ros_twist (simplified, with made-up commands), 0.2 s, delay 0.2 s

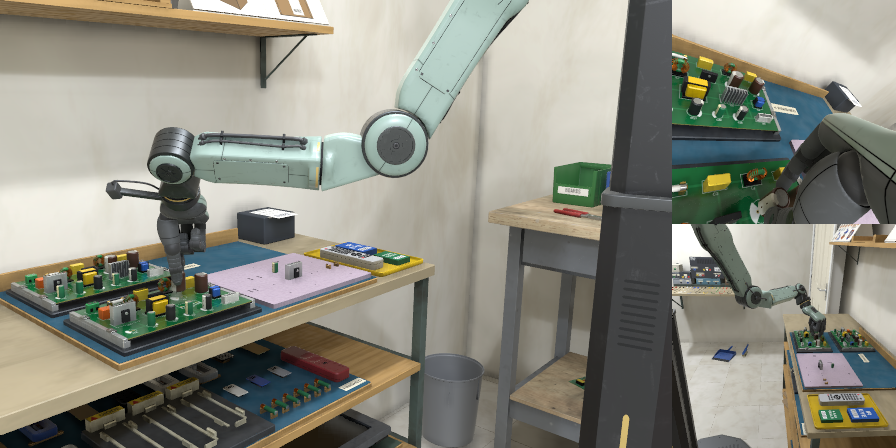R 639 170 84, 2 -3 -100, 57 -82 4, 11, tips 19 34 148, 21 74 150, 8 54 76, -14 52 68. Base. Camera -158 1022 418, 47 -86 -21, -87 -49 1

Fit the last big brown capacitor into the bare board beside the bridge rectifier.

twist: {linear: {x: 0.001, y: 0.002, z: -0.020}, angular: {x: 0.00, y: 0.00, z: 0.00}}
gripper: {position: 0.000}
thumb: {thumb_x: 0.000, thumb_y: 0.000, thumb_z: 0.000}
index: {index_x: 0.000, index_y: 0.000, index_z: 0.000}
middle: {middle_x: 0.000, middle_y: 0.000, middle_z: 0.000}
ring: {ring_x: 0.000, ring_y: 0.000, ring_z: 0.000}
cmd_vel: {linear: {x: 0.000, y: 0.000}, angular: {z: 0.00}}
